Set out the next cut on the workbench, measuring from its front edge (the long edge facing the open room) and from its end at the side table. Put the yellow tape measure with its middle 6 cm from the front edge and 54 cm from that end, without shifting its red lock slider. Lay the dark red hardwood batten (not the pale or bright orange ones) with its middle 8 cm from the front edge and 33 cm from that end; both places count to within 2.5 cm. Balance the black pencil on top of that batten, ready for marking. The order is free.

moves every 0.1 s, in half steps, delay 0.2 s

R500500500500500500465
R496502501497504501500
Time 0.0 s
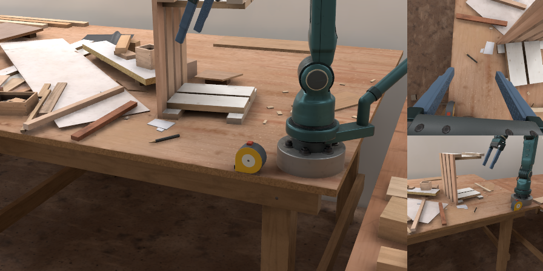C522 R491568565465591523542493590080

R488504505494510505500
R479508508491520510500
R470512509487526515500
R465516512484532516500
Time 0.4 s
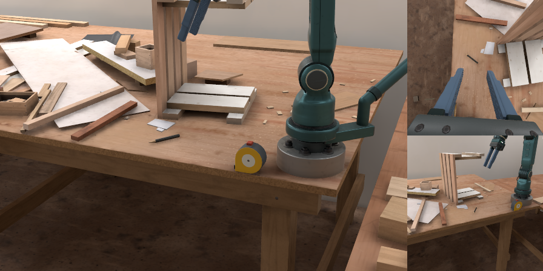C522 R489569566464591522545496589045

R460518515482536517500
R459518516479538519500
R457518516479540519500
R459518516479540519500
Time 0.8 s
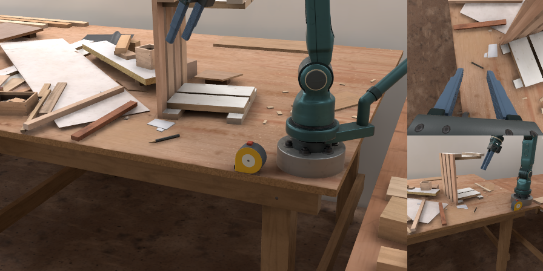C522 R483572568460589521561509579045

R459520518479538519500
R459520518479538519500
R459520516478538516500
R459520516478538516500
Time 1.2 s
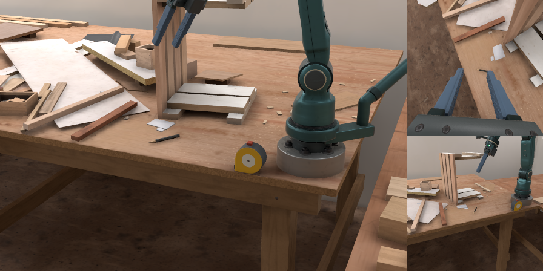C522 R476575571455587520576525560045

R460522519478538516500
R460522519478538518500
R460522519478540516500
R460522519478540516500
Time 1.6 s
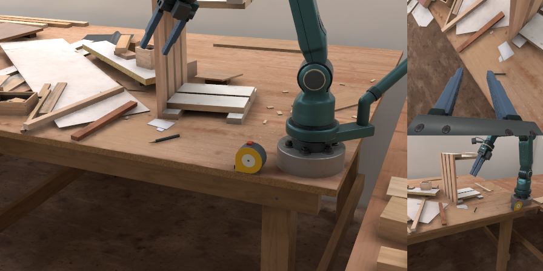C522 R469579574451585519584540537045

R460524519478538516500
R462524520478538516500
R462524520476538516500
R464524520476538516500
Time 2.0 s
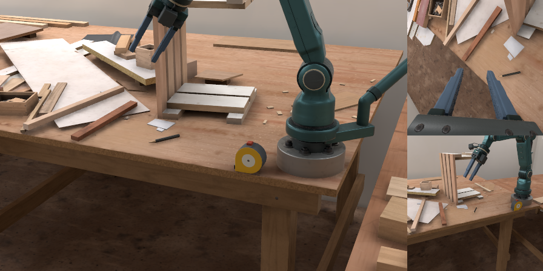C522 R462583577448583519585551511045

R464524520476538516500
R466524521476538516500
R466524521476538516500
R466526521476538516500
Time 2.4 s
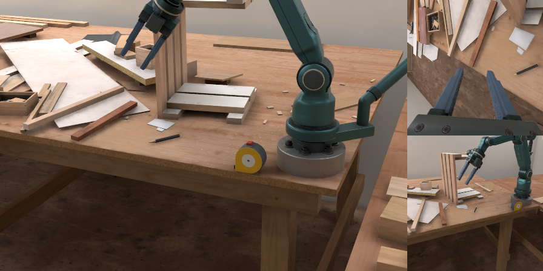C522 R456587580445581520580558484045

R466526521477538514500
R468528521477538514500
R468528521476538516500
R470528522476538516500
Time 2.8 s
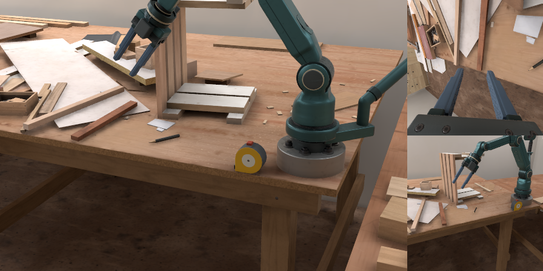C522 R450591584443579521568560459045

R470528522476538516500
R470528522474538515500
R472530523474536515500
R471530524474536515500
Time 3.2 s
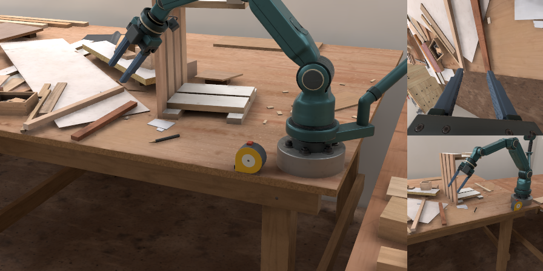C522 R445596588441577523551558436045

R473532525476538516500
R475532526476538516500
R475532526476538516500
R475532526474536515500
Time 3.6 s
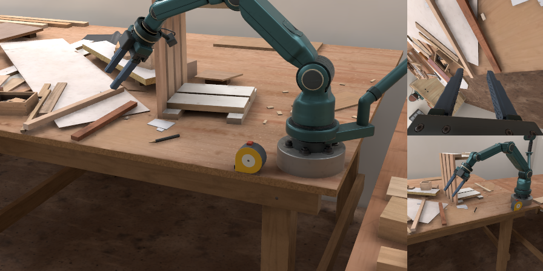C522 R440602592439576525530550419045

R477532526474536515500
R480532525474536515500
R480532525474538517500
R480532525476538517500
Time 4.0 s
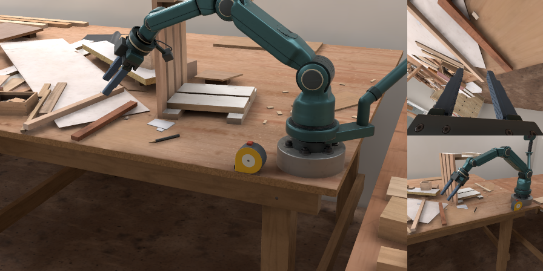C522 R436607596438574526507539408045

R481532526476538517500
R484532524474536515500
R484532524474536515500
R485534522476534516500
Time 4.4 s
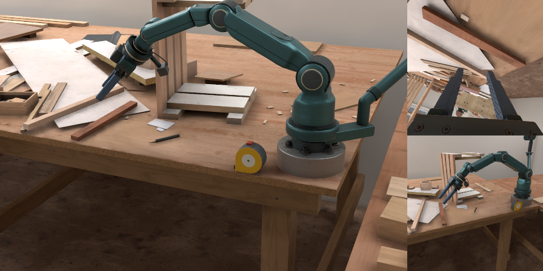C522 R432613600438572529483524404045

R485536520476534516500
R488536519481528515500
R489538515484522512500
R493532510489514507500
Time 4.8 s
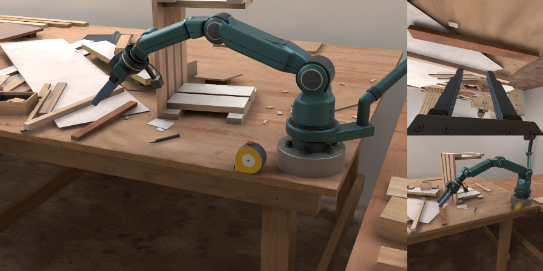C522 R429620605437571532460505409045

hold
hold
R500500500500502500500
hold
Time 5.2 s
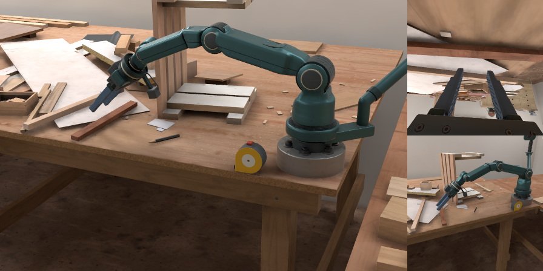C522 R428624606437571532454500411045

R500500500
hold
R499504502
R495516503
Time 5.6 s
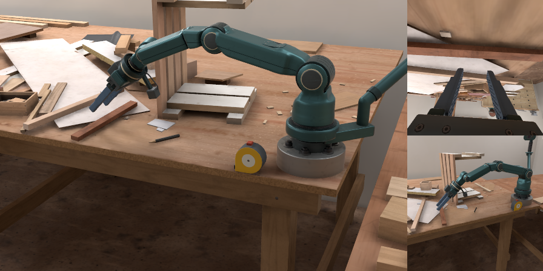C522 R428624606437571533454500411045

R490528505500498500500
R488536505
R490534505
R497526501500498500500
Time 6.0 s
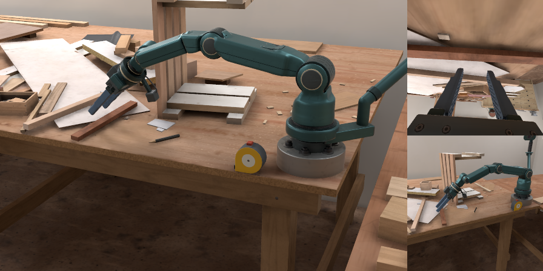C522 R427627606437571532454500411045

R506516495499498497500
R518508489497496495500
R531502481496494492500
R546502475497492491500
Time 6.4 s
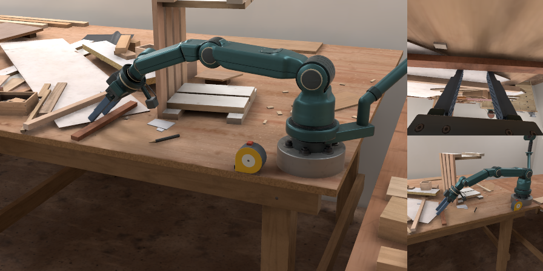C522 R427631606437571531455500411045

R556502469495490490500
R561502467495488488500
R559502466495488488500
R554504469495490488500
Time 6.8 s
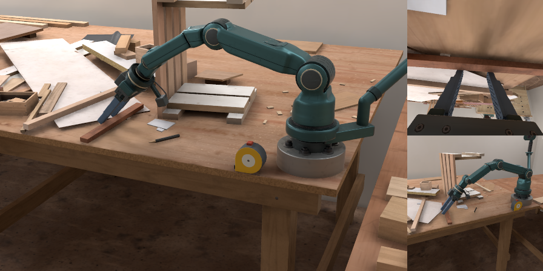C522 R435631602440575527460500409045

R548504473495490490500
R538504480496492492500
R526504485498494493500
R515502492
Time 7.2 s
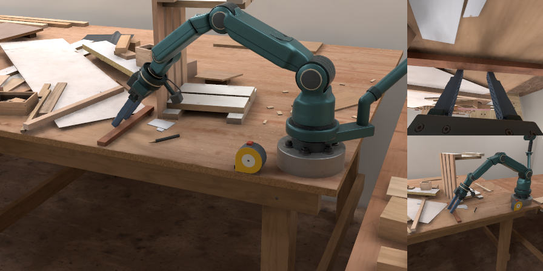C522 R444631597443579521466500406045

hold
hold
R500500500
hold
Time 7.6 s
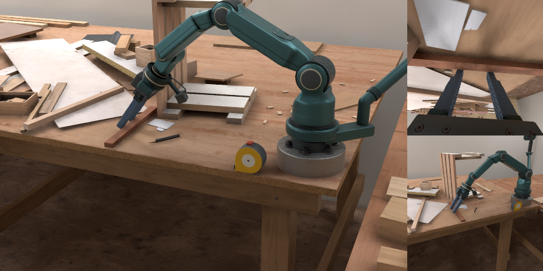C522 R447632596444581520467500405045

hold
hold
hold
hold
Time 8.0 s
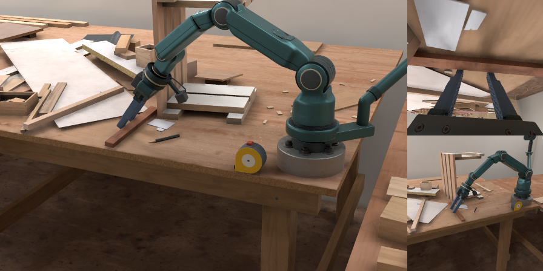C522 R447632596445581520467500405045

R497478503497502501487
R492460506497506501500
R488452511493518502500
R488460513489528503500
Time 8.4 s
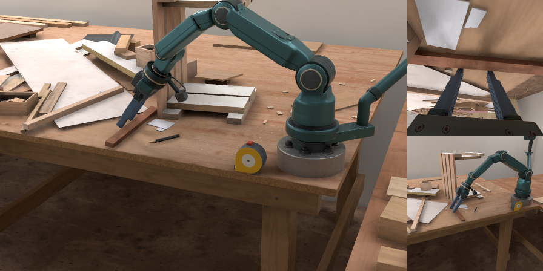C522 R446630596444581519467500406033

R487470515486538506500
R486478517486542506500
R487484515486544506500
R489484513486544504500
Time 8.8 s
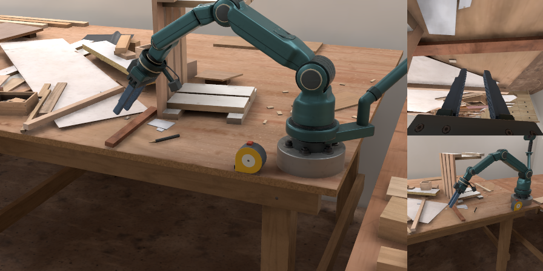C522 R444623598446581523452493413032

R493486510486546504500
R498486508487546502500
R499488504489546503500
R501490503489546503500
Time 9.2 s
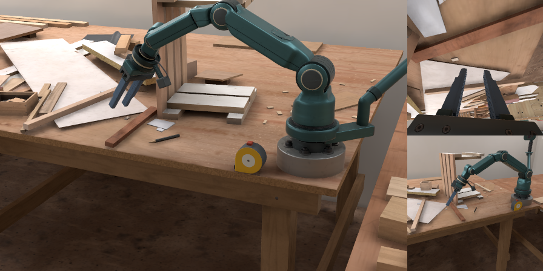C522 R442621600452582530431485429032

R504492499491546503500
R506492495491546503500
R511494493491546501500
R514496490489546501500
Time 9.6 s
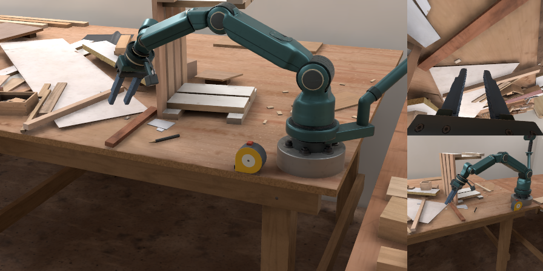C522 R443619600460584537415480452032

R516498488489546501500
R517500486489546501500
R520502483489546501500
R523504480490546499500
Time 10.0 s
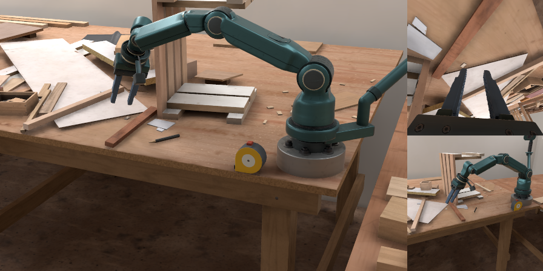C522 R445618599470586541405478478032

R526504479490546499500
R526506477490546499500
R528508477487544500500
R526512479487540500500
